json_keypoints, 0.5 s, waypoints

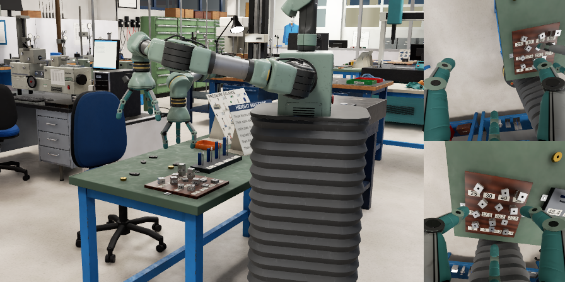R 505 -54 157, 0 0 -100, -66 -75 0, 101, tips 0 -57 147, 51 29 147, -51 29 147. L 574 151 302, 0 0 -100, 0 -100 0, 142, tips 0 82 147, 71 -41 147, -71 -41 147. Base. Camera -39 1744 582, 22 -95 -22, -97 -22 1
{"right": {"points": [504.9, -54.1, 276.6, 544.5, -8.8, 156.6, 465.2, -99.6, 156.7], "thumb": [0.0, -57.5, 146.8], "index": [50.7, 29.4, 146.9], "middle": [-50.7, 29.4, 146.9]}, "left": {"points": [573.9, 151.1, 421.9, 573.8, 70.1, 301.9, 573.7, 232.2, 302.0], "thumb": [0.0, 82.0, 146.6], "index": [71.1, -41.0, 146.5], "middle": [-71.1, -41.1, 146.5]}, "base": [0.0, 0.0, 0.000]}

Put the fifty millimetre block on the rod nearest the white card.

{"right": {"points": [509.5, -81.9, 244.6, 549.3, -59.3, 124.5, 469.1, -104.6, 124.7], "thumb": [0.0, -43.6, 146.8], "index": [37.9, 21.7, 146.9], "middle": [-37.9, 21.7, 146.9]}, "left": {"points": [574.3, 149.9, 422.3, 574.3, 68.9, 302.2, 574.2, 231.0, 302.4]}, "base": [-0.2, -0.1, 0.000]}
